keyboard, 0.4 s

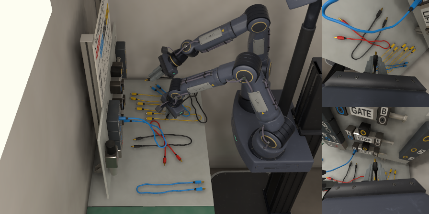R -35 1193 1391, -75 65 -10, -28 -17 94, 13. L 42 1296 1246, -14 96 25, -57 -28 77, 12. Base. Camera 1466, 0 71 71, 100 0 0

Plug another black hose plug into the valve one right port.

R> a19 f65 s2 i5 e5 l1 x13 L> a46 r53 s40 k8 e10 j16 x12
